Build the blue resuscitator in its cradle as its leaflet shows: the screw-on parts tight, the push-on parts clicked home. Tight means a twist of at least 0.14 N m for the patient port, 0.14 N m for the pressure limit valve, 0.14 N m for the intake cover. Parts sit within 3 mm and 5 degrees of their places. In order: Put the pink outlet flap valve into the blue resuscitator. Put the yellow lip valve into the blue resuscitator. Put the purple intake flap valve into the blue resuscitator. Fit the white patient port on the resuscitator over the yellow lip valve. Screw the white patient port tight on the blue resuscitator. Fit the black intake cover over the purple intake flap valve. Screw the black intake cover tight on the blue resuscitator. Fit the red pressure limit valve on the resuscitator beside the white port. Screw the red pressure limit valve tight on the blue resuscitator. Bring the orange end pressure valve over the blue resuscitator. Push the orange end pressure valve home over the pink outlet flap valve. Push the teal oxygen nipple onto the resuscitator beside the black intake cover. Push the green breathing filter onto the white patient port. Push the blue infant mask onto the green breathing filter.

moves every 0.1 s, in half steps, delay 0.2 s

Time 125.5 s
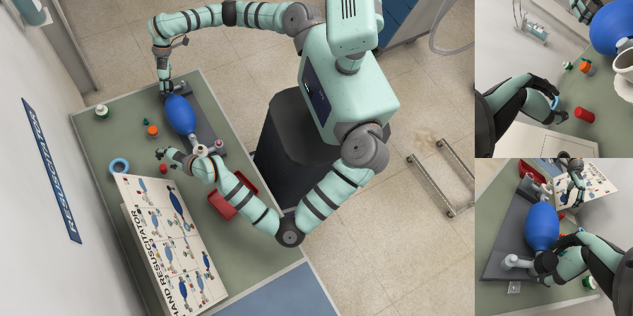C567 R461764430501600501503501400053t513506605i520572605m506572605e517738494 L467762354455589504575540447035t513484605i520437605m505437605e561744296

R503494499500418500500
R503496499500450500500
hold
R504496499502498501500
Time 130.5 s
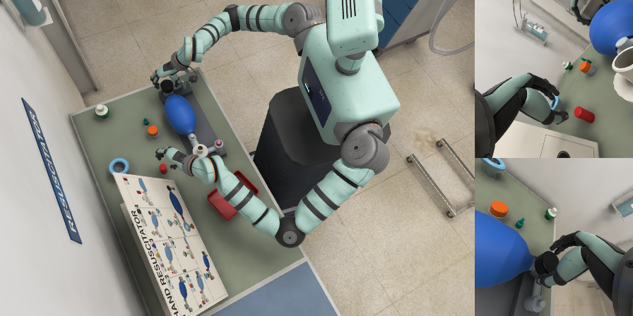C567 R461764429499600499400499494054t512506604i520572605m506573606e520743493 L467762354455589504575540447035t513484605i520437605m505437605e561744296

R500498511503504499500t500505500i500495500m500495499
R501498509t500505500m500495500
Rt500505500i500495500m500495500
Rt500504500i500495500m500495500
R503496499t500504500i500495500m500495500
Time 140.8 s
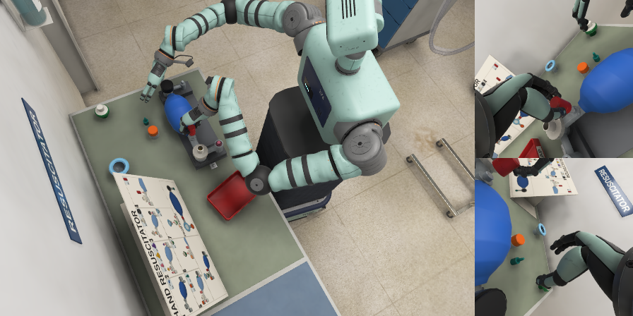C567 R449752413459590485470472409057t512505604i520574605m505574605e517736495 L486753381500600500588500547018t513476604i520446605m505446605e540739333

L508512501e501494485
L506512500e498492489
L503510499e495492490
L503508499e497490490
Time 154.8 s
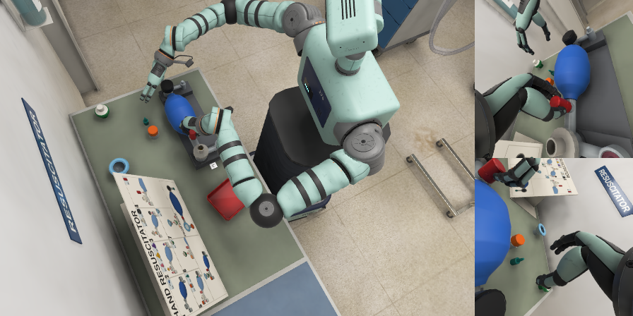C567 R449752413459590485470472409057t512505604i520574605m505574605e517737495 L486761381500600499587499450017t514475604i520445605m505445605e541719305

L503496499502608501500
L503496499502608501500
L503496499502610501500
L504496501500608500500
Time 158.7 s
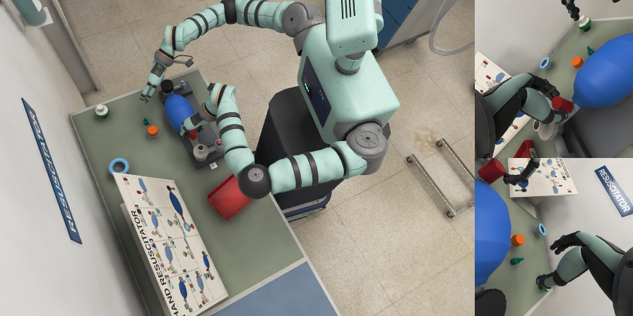C567 R449752413459590486470472409057t512505604i520574605m505574605e517737495 L486760381500600500590500544031t513482605i520439605m506439606e532708321

L502502501t500494500
Lt500494500i500505500m500506500
Lt500497500i500505500
Lt500498499i500501500m500501499
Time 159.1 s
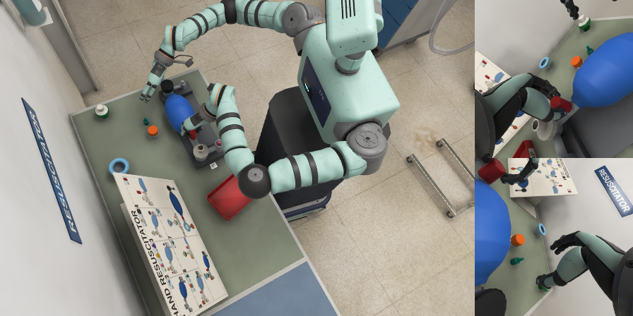C567 R448752413459590485470472409057t512505604i520574605m505574605e517737495 L486761381500600500590500544022t513478605i520443605m506444606e532708321

L503498499500504500500t501491497i500503499m499504498
L503498499500532500500t501484495i499506498m499507497
L503496499500564500500t502480493i499509497m499510496
L503496497500588500500
L503498497502602501500
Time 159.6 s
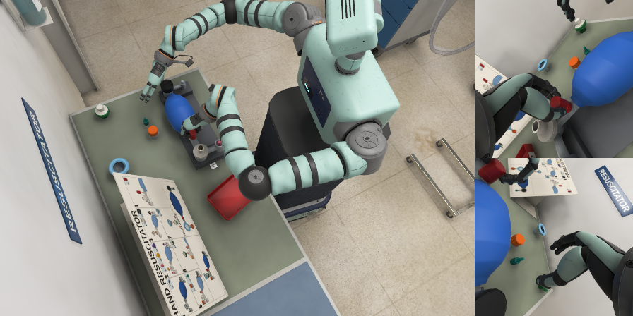C567 R448752413459590485470472409057t512505604i520574605m505574605e517737495 L486761381501600500594500534019t513476604i520444605m505445605e533709318

L503496499502608501500t500482494
L503496499500610500500
L503498499500608500500
L503496499503608499500
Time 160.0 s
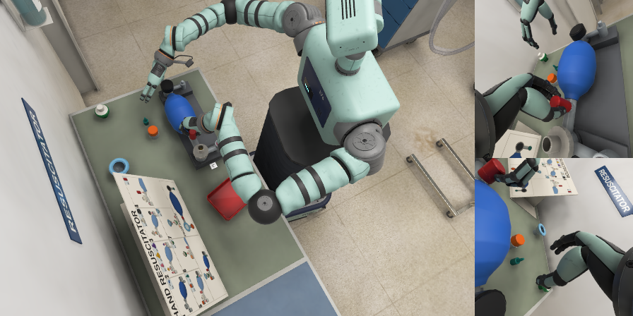C567 R449752413459590485470472409057t512505604i520574605m505574605e517737495 L486761381500600499593499462017t514475604i520445605m505446605e540715305

L501496498503608499500
L502496501503608499500
L502496501502608501500
L502496501502608501500
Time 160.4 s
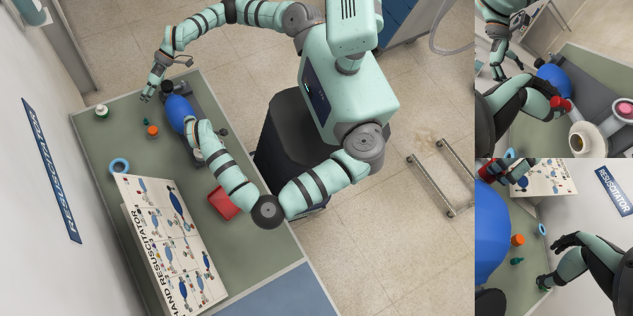C567 R449752413459590486470472409057t512505604i520574605m505574605e517737495 L486761381500600499536499407017t513475604i520445605m504446605e541717304

L504496501500596500500
L504496501499580502500
L504496499499548502500
hold
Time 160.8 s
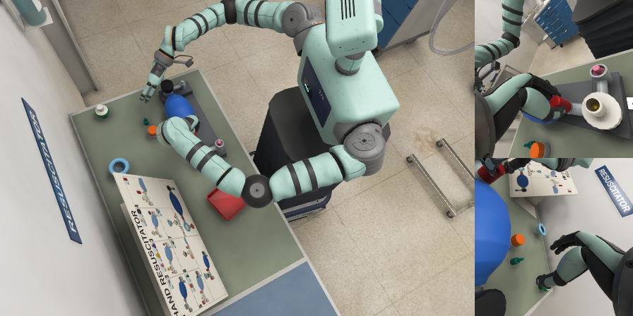C567 R448752413459590486470472409057t512505604i520574605m505574605e517737495 L486761381500600501460501409017t513475604i520445605m504446605e534718320

hold
hold
L504496499498502499500t499486496i499507498m500507498
L504496499498504499500t500495499i500502499m500502499
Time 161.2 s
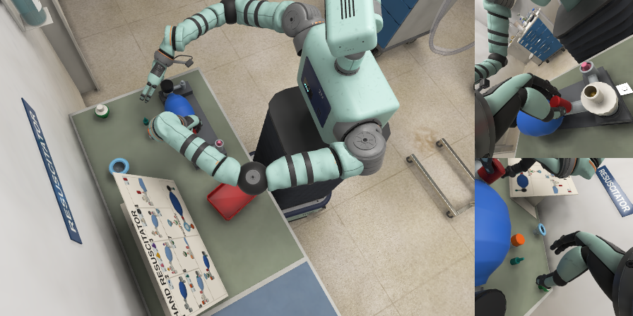C567 R448752413459590486470472409057t512505604i520574605m505574605e517737495 L486761381500600501441501419017t513475604i520445605m504446605e532716326

Lt500501500i500499500m500499500
L504496499499494502500t500501500i500498500
L504496499499464502500t500501500i500498500m500498500
L503496497497432501500t500501500i500497500m500497500
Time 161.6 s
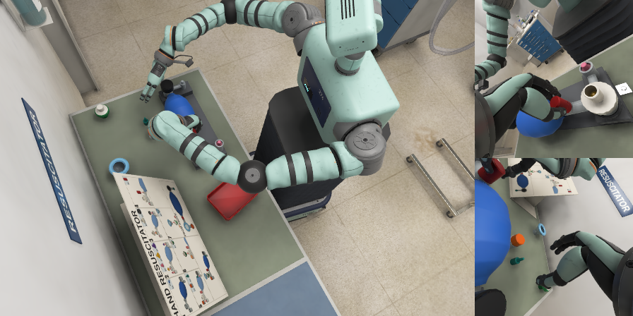C567 R448752413459590485470472409057t512505604i520574605m505574605e517737496 L486761381500600501440501420019t513477605i521445605m504445605e532716327

L503496497500410500500t500504499i500496500m500495500
L505496498500396500500t500504500
L505496498499392502500m501497500
L503496499501392503500
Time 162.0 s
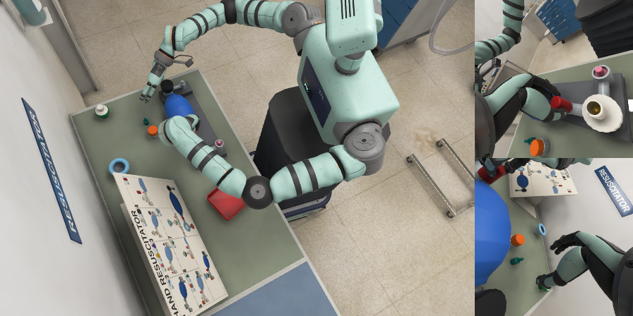C567 R448752413459590485470472409057t512505604i520574605m505574605e517737495 L486761381499600499481499402025t513479605i521442605m504442605e536718314

L502496501501392503500
L504496501502394501500
L502496501502392501500
L500496500501390503500
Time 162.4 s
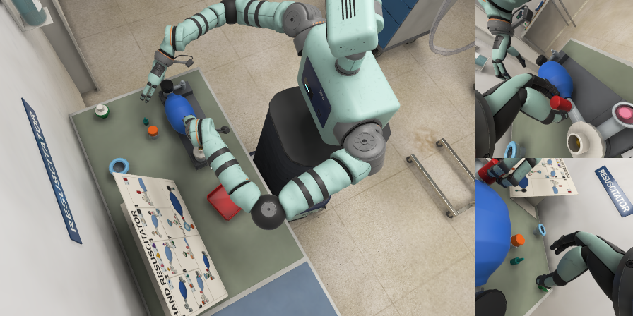C567 R449752413459590485470472409057t512505604i520574605m505574605e517737496 L486761381500600498559498419031t513483605i521440605m505439605e541713302

L500494500501390503500
L501496498499392502500
L503496499499402502500
L503496499499416502500
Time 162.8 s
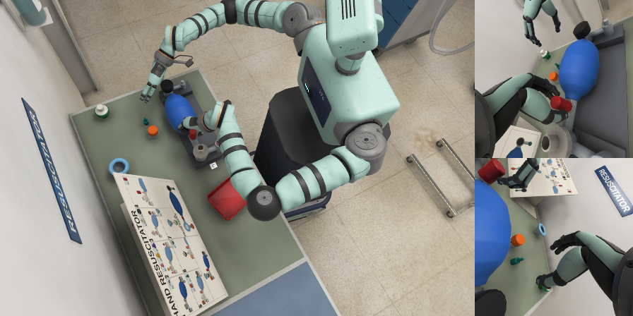C567 R449752413459590486470472409057t512505604i520574605m505574605e517737495 L486761381501600499599499488031t513483605i521440605m505439605e537709309

L503496499497448501500
hold
hold
hold
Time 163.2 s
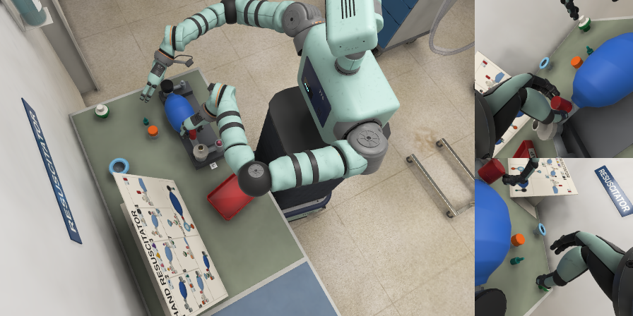C567 R448752413459590485470472409057t512505604i520574605m505574605e517737495 L486761381500600499589501546031t513483605i521440605m505439605e532704322

L501498498t500496500i499502500m500503500
Lt500494500i499504500m500505500
Lt500494500m500505500
L503498499t500494500i500504501m500505500
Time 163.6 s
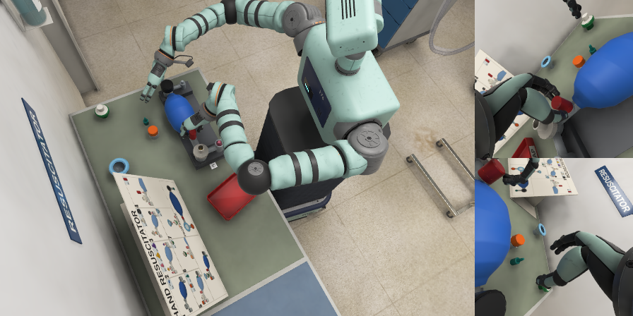C567 R449752413459590486470472409057t512505604i520574605m505574605e517737495 L486761381500600499588501547030t513482605i520440605m505440605e531704323

Lt500500499i500504501m500505500
L503498499500506500500t500501500i500504500m500501500
L503498499500540500500t500493499i500503499m500503499
L503498499501578498500t501482495i499506498m500506497
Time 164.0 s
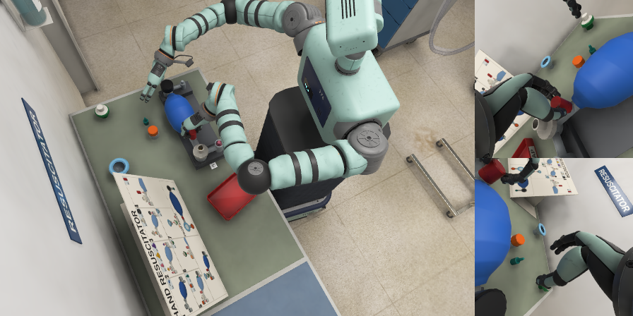C567 R449752413459590485470472409057t512505604i520574605m505574605e517737495 L486761381500600499589501547021t513478605i520444606m505445606e531704323

L503498497503598499500t503473490i499510496m499511495
L503498497502606501500t502472488i498512495m499513494
L503498497502608501500t502473489i498513495
L503496499502608501500t501475490
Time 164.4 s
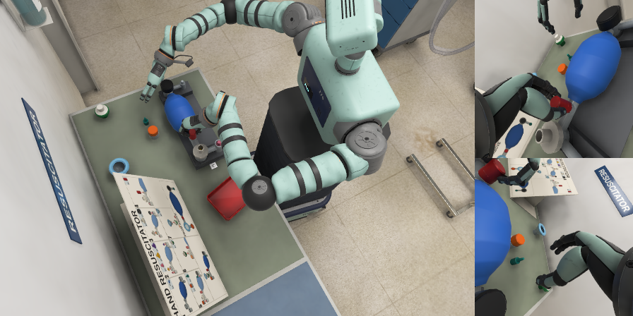C567 R449752413459590485470472409057t512505604i520574605m505574605e517737495 L486761381501600499599499489017t514475604i520445605m505445605e538711307

L501496498502608501500
L501496498502608501500
L500496500503608499500
L500496500503608499500
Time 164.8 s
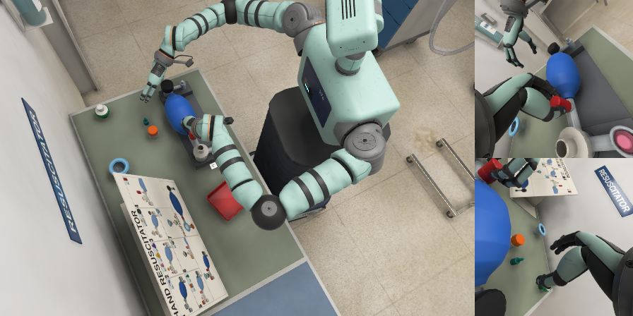C567 R449752413459590485470472409057t512505604i520574605m505574605e517737495 L486761381499600499559499420017t514475604i520445605m504446605e541713302

L502496501503604499500
L504496501503592499500
L506496502502558501500
hold
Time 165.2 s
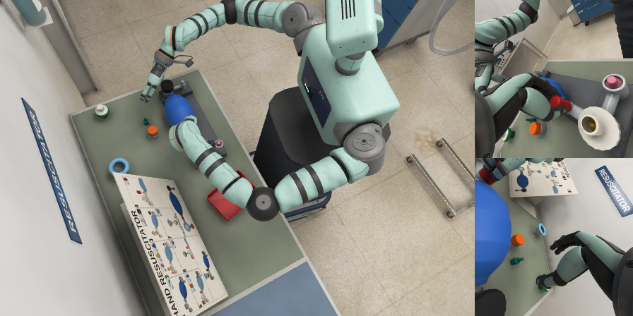C567 R448752413459590486470472409057t512505604i520574605m505574605e517737495 L486761381499600501485501401017t514475604i520445605m504446605e536717314

hold
Lt499474490
hold
Lt498480493i499510497m500509496
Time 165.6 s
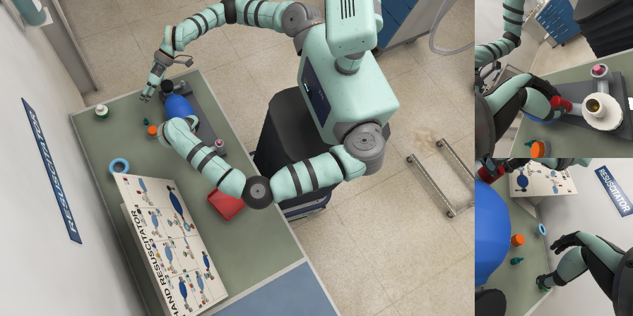C567 R448752413459590485470472409057t512505604i520574605m505574605e517737495 L486761381499600501469501405017t515475604i520445605m504446605e535717316

Lt499493498i500504499m500503499
Lt500501500i500499500m500499500
Lt500501500
Lt500501500i500498500m500498500
L503496499t500501500i500497500m500497500
Lt500506500i500494500m500494500
Lt498506499i500496500m501495500
Li500498500
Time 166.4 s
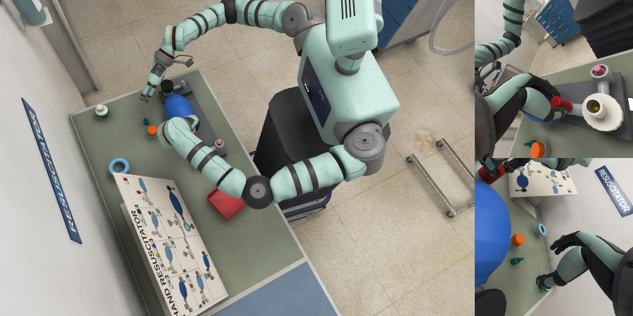C567 R449752413459590485470472409057t512505604i520574605m505574605e517737495 L486761381499600501469501405022t515478605i520443605m504444605e535717317

Lt498502500
Lt499500500
hold
hold
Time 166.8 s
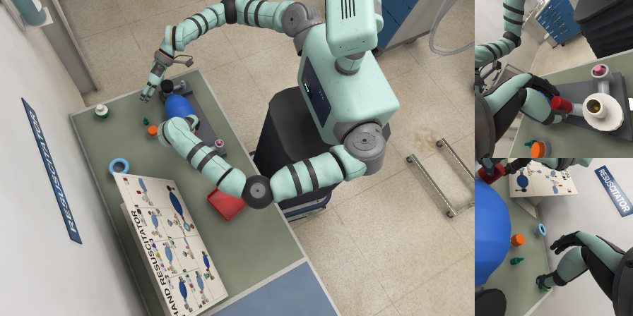C567 R449752413459590485470472409057t512505604i520574605m505574605e517737495 L486761381499600501469501405032t513483604i520439605m505439605e535717317

L503498499500502500500t500499500
L503498499500504500500
hold
L503496499500496500500
L503496499500474500500
L505496498498446499500
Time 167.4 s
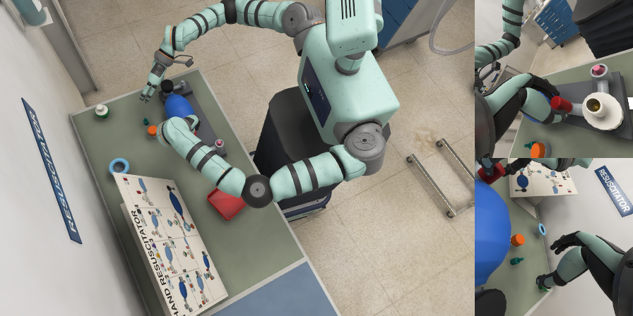C567 R448752413459590485470472409057t512505604i520574605m505574605e517737495 L486761381500600501467501406031t513483604i520439605m505439605e535717317

L505496498498418499500
L503496497498400499500
L503496499500394500500
L504496501502396501500
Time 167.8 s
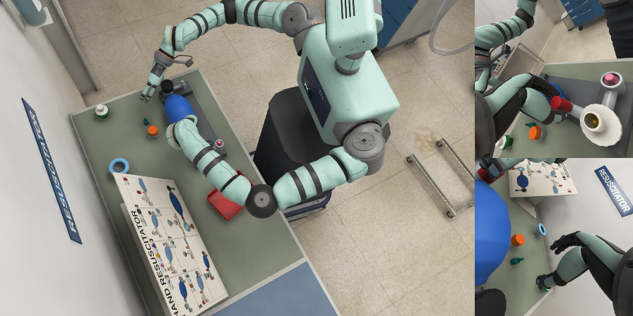C567 R448752413459590485470472409057t512505604i520574605m505574605e517737495 L486761381500600499505499400031t513482604i520439605m505439605e538716309

L504496501502412501500
L502496501502432501500
L500496500502460501500
hold
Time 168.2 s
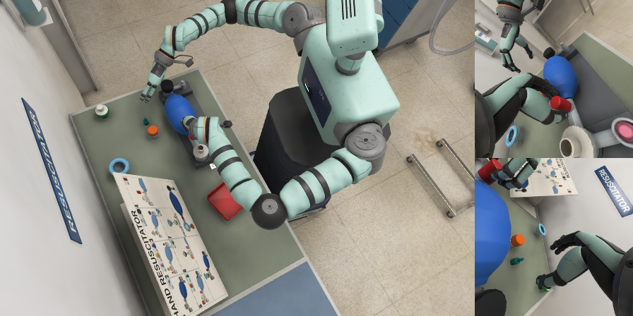C567 R449752413459590485470472409057t512505604i520574605m505574605e517737495 L486761381501600499572499430031t513482604i520439605m505439605e541708302

hold
hold
hold
hold
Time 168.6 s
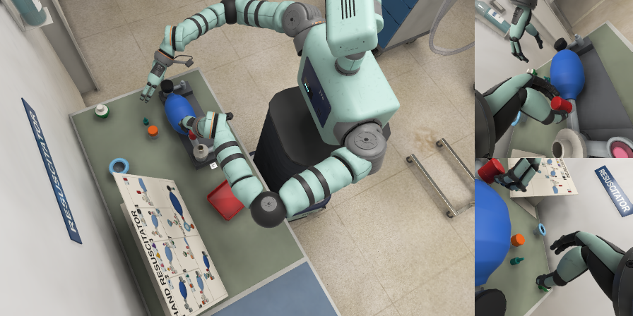C567 R448752413459590485470472409057t512505604i520574605m505574605e517737495 L486761381500600500583500444031t513482604i520439605m505439605e540708303

L503498499
hold
hold
L503498499
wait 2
Lt500496500i500504500m500505500
hold
Li500504500
Lt499496500i500504500m500505500
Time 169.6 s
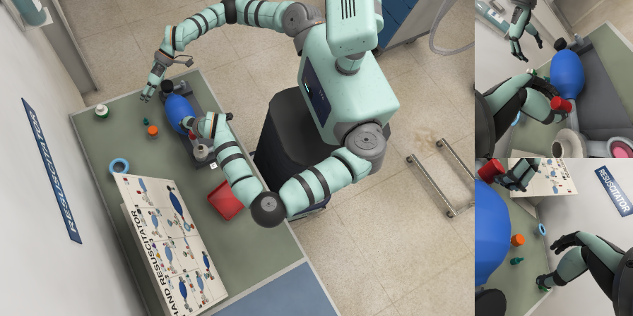C567 R449752413459590485470472409057t512505604i520574605m505574605e517737495 L486761381500600500583500444028t513481604i520441605m505441605e540708303

Li500504500m500505500
Lt499499500i500504500m500505500
Li501500500m500501500
Lt501490498i499504499m500505498
Lt502479493i499508497m500509495
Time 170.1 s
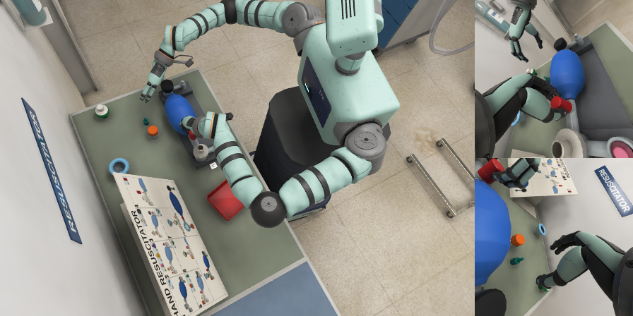C567 R448752413459590485470472409057t512505604i520574605m505574605e517737495 L486761381500600500583500444021t513479605i520445605m505446606e540708303

Lt503473490i498512496m500512494
hold
Lt502474490i498512496m499513494
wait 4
L503496499500514500500
L503498499500542500500
L503498499498570499500
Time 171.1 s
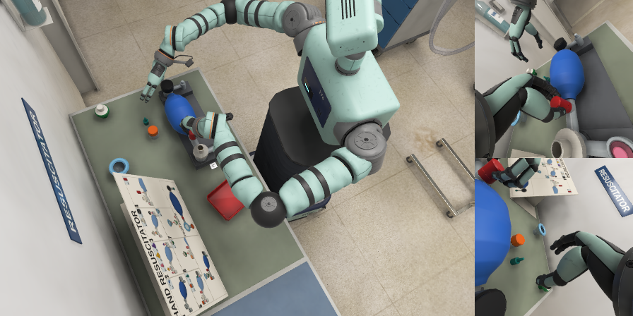C567 R449752413459590485470472409057t512505604i520574605m505574605e517737495 L486761381500600500583500444017t513476604i520446605m505447605e540708303

L503498499498592499500
L503498499500596500500
L504496499502584501500t496478492m501510496
L506496502502558501500t493481493i499512496m501509496
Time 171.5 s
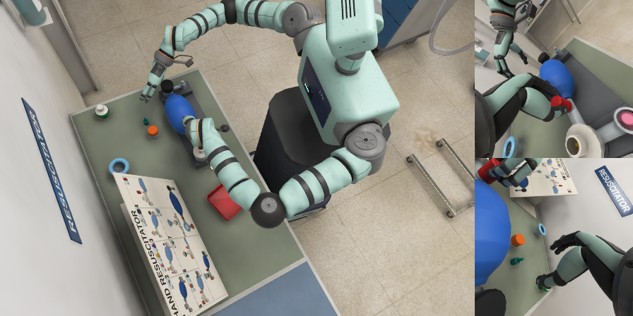C567 R448752413459590486470472409057t512505604i520574605m505574605e517737495 L486761381501600498547498412016t517475604i520445605m504447605e540710303

L508496503502528501500t491479492i499514496m501509496
L508496501t491476490i498515495m501510495
Lt490476490m501509496
hold
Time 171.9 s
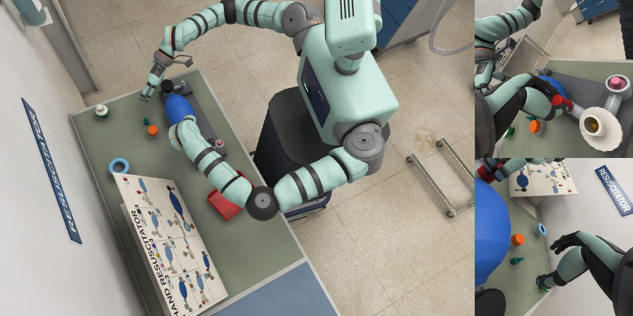C567 R448752413459590485470472409057t512505604i520574605m505574605e517737496 L485761381501600500505500400016t521475604i520445605m504449605e538714308

L504496499500500500500t489476490
hold
Lt488476489
hold
L503496499500500500500t487476489
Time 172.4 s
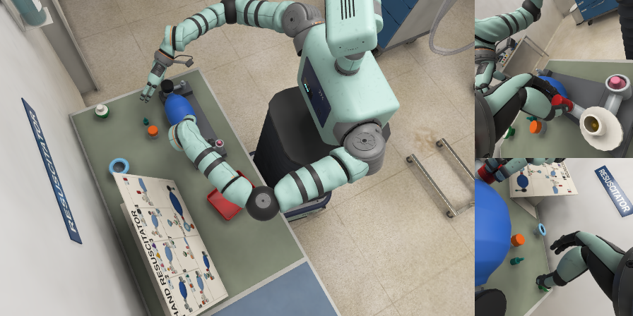C567 R449752413459590486470472409057t512505604i520574605m505574605e517737496 L485761381500600501506501400016t520475604i520445605m504449605e538714308

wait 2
L504496499
Lt491482494i499511497m500507497
Lt497495499i500503499m500502499
Lt501500500i500499500m500499500
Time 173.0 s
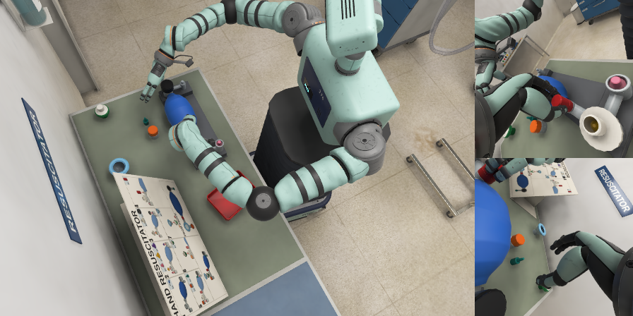C567 R448752413459590485470472409057t512505604i520574605m505574605e517737496 L485761381500600501507501400016t517476604i520444605m504449605e538715308

Lt501501500i500499500m500498500
Lt501501500i500498500m500497500
Lt500502500i500498500m500497500
Lt499505500i500494500m500492500
Lt496506500i500496500m501492500
Lt496504500i500498500m501494500
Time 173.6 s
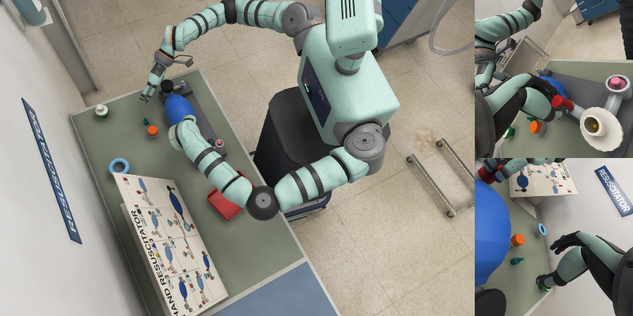C567 R449752413459590485470472409057t512505604i520574605m505574605e517737496 L485761381501600501506500400022t518478605i520442605m504446605e538714309

hold
Lt498500500
hold
hold
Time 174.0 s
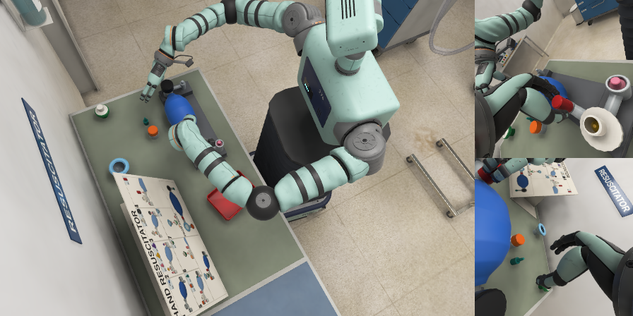C567 R448752413459590485470472409057t512505604i520574605m505574605e517737495 L485761381501600500506500400032t514483605i520438606m505439605e538714309

L504498499499504502500t499499500
L508498501497506501500
hold
L504498499500494500500
L505498498500458500500
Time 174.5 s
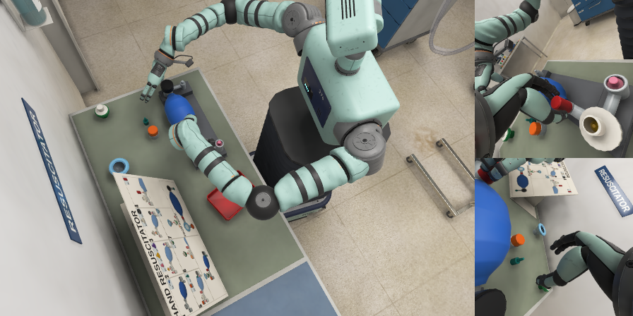C567 R448752413459590485470472409057t512505604i520574605m505574605e517737495 L486761381500600499503499400031t513482605i520439606m505439605e538714309

L506498496497420501500
L505496498499402502500
L506494500501398503500
L506494502501398503500
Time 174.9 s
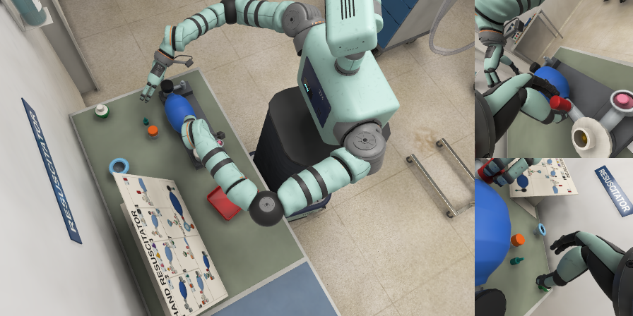C567 R448752413459590485470472409057t512505604i520574605m505574605e517737495 L486762381500600498543498410031t513482605i520439606m505439605e540711304

L502496501501402503500
L500494500501436503500
L500494500501476503500
hold
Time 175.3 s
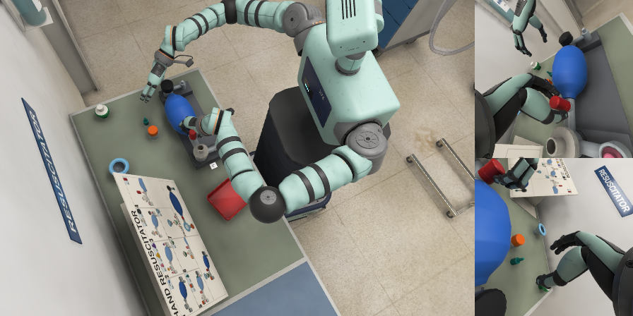C567 R449752413459590485470472409057t512505604i520574605m505574605e517737495 L487761381500600499592500460031t513482605i520439606m505439605e539703304

L503498497
hold
hold
L498498499t500495500i500506500m500505500
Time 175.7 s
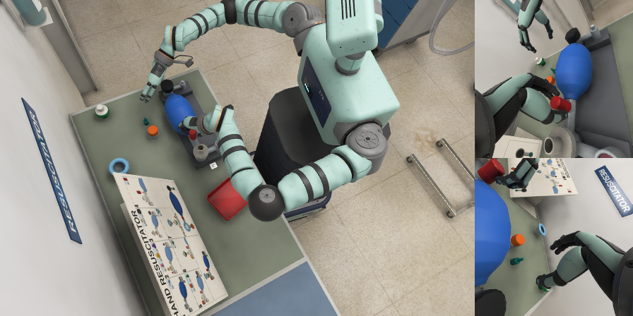C567 R449752413459590485470472409057t512505604i520574605m505574605e517737495 L487761381499600499594500465031t513482605i520439606m505439605e538703305

L496498499
Lt500495500i500506500
Lt500498500i500506500m500505500
Lt500501500i500506500m500505500
L503498499i500501500
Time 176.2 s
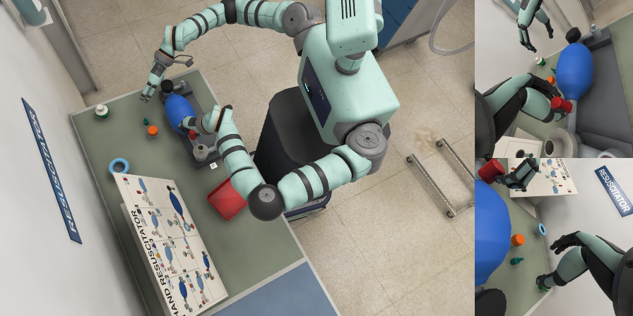C567 R448752413459590485470472409057t512505604i520574605m505574605e517737495 L486761381499600499594500465023t513479605i520444606m505443605e538703306

Lt500494499i499504499m500501500
L503498499500506500500t502481495i499509497m500505498
L505498498499542497500t503471489i498514495m500510495
L505498498499580497500t502477492i498512496m500509496
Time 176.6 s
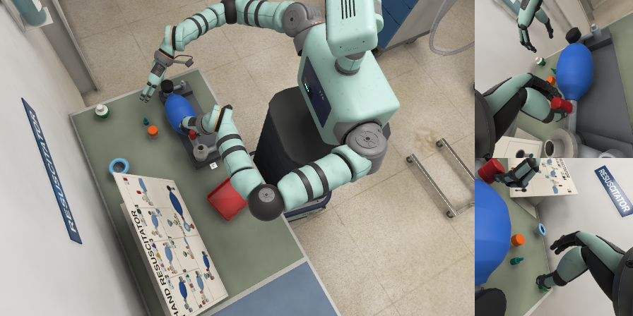C567 R448752413459590485470472409057t512505604i520574605m505574605e517737495 L486761381499600499594500465021t513480605i520446606m505446605e538703306

L503498499501598498500t501478492i498513495
L503498499502602501500t498475490i497517494m500511495
L503496499502602501500t495473488i497519493m500512494
L504496499502598501500i497518493
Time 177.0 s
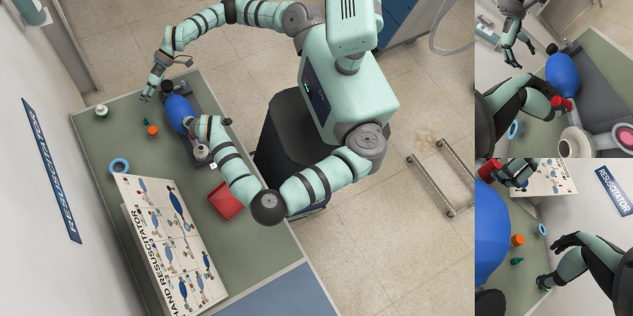C567 R448752413459590486470472409057t512505604i520574605m505574605e517737495 L486761381500600498558498418016t520475604i521445606m505447605e540706303

L504496499504564501500t491475489m500512494
L504498499502526501500t491476489i498512495m500513494
L503498499i499505498
Lt494476489i499504499m499516493
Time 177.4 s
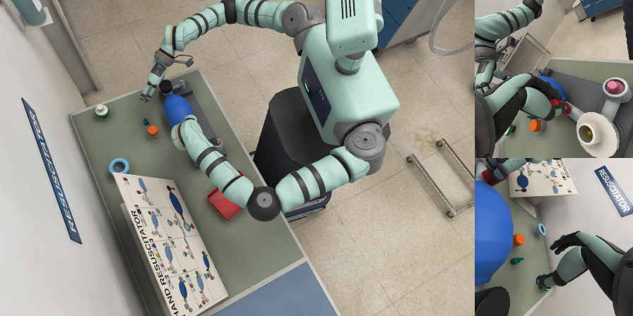C567 R449752413459590485470472409057t512505604i520574605m505574605e517737495 L486761381499600500507500400009t518472603i519454603m505447605e538712307

Lt503487495i499507498m499505499
Lt504487494i498509496m499506498
Lt501508506i501498502m500493504
Lt500507505i501499502
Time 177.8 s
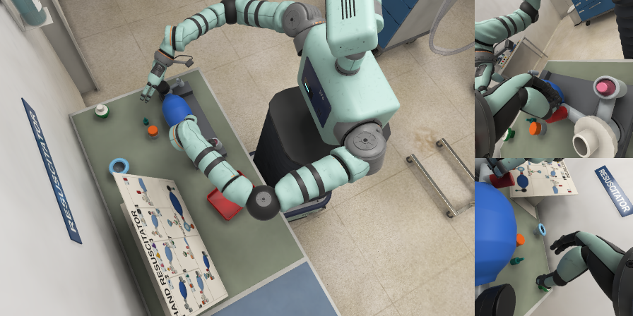C567 R448752413459590485470472409057t512505604i520574605m505574605e517737495 L486761381500600500504500400000t512460599i519456603m505456601e538712308

Lt500505504
Lt500500502i501503501
Lt501496499i500503499m500503499
Lt500498499i499501499m500503499
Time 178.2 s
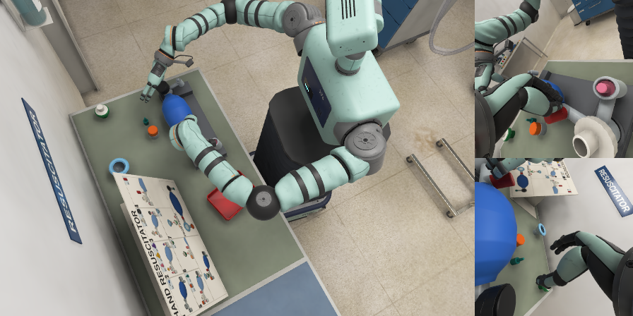C567 R449752413459590485470472409057t512505604i520574605m505574605e517737495 L486761381499600500504500400000t513464604i520455605m505450605e538712308

Lt500507500i500492500m500497500
Lt500516501i501486501m500490501
Lt500519501i501484500m500488501
Lt499517500i500489499
